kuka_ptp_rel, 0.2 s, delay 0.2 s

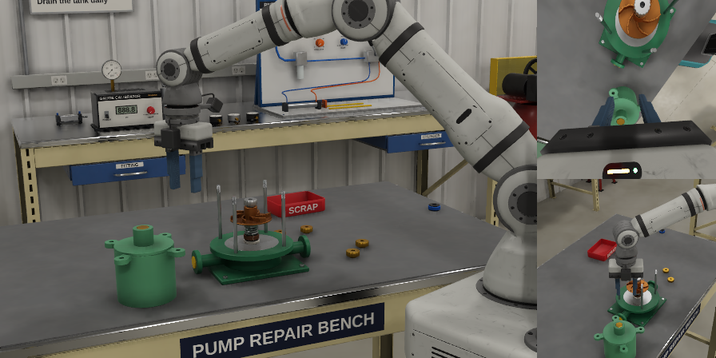R joints -26 38 73 0 68 102, 632 279 205, 0 0 -100, -97 -23 0, 44. Torso joints 569. Camera -557 1069 544, 74 -63 -23, -65 -76 -2

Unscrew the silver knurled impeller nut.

PTP_REL {A1 4.76, A2 -2.23, A3 4.38, A4 0.28, A5 -2.34, A6 16.54}
